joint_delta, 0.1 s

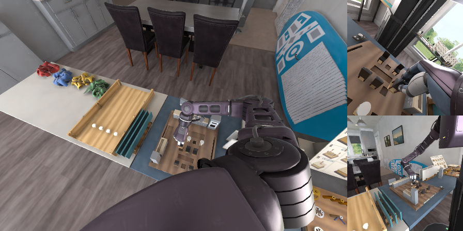R joints 40 56 -75 103 99 -71 -99, 292 -164 132, -4 5 -100, -69 72 7, 1, tips 13 32 104, 20 46 105, 5 46 105, -8 35 47, -18 35 43. Torso joints 802. Base. Head -25 58. Camera 113 -32 748, 48 -22 -85, -42 -91 0

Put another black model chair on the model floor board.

R490475473446494516449499t502512496i498494498m500495497r500500500l500500500 T499 B500500500 E501500
